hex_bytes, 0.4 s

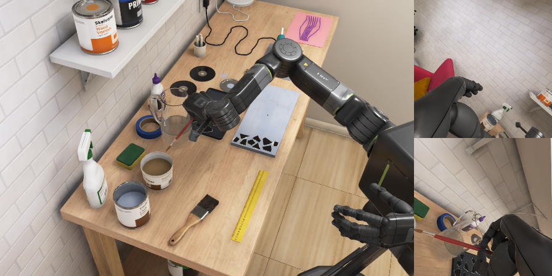R -31 936 1021, -3 89 46, -69 -35 63, 0, tips 18 36 107, 20 52 108, 6 44 66, -10 41 60, -21 40 54. L 310 687 506, -60 21 77, 80 11 59, 96, tips 15 12 123, 21 -106 124, 4 -106 125, -13 -107 122, -28 -104 102. Camera 2055, 1 71 70, 100 -1 0

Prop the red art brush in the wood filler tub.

89A86085776A809734FFF7FA8177F08027FD7F98017FF7F17F880C7EE7F78087E88017FD806800800800000800800800800800800800800800800800800800800800
